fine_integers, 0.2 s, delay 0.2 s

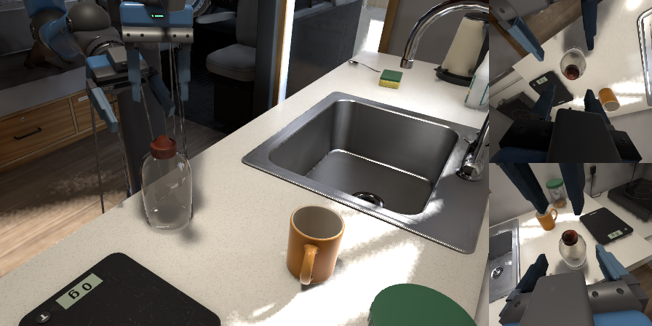R 618 65 1090, 76 41 -50, 47 -88 0, 94. L 679 102 1155, 17 -3 -99, -7 100 -5, 58. Camera 1236 123 1383, -82 17 -54, 17 98 4
61774,6506,108975,-24517,-6168,-14162,9400,67947,10208,115451,-1103,29721,-591,5800

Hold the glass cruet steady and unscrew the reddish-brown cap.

61742,6518,105788,-24508,-6169,-14170,9400,67944,10168,112247,-1104,29703,-595,5800
